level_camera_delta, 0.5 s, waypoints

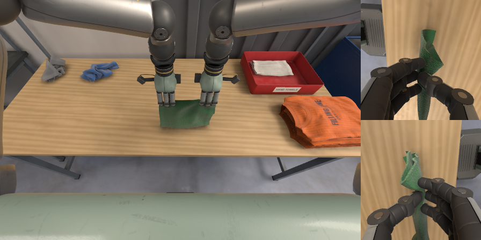R 106 467 392, 0 100 -3, -1 -3 -100, 2, tips 0 -7 143, 23 5 144, 0 13 147, -23 5 145. L -52 468 390, 0 100 -4, 1 4 100, 0, tips 0 5 142, 23 -3 144, 0 -11 147, -23 -4 144. Base. Head 0 57. Camera 1493, 0 84 54, 100 0 0

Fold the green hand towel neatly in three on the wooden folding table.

R500531463497500500498t500507496i500499499m500491497r500498499 L499532463497500500501t500495498i500499500m500508496r500501499 B500500500
